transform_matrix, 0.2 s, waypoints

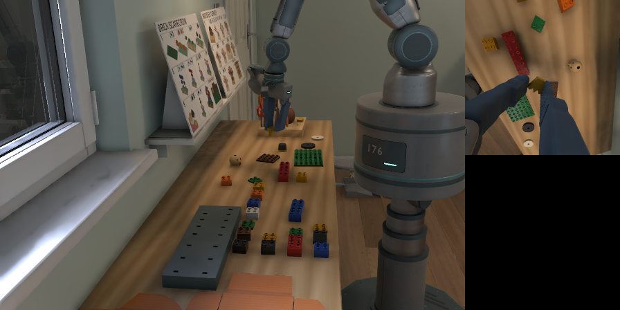R 297 -326 141, 2 -10 -99, 10 -99 11, 25. Base. Camera 1433 775 569, -63 -71 -31, -74 67 -4
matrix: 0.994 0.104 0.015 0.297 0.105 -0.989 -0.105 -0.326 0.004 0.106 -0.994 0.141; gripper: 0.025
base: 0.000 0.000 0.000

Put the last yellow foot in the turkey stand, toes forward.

matrix: 1.000 -0.004 -0.007 0.247 -0.005 -0.994 -0.110 -0.354 -0.006 0.110 -0.994 0.141; gripper: 0.021
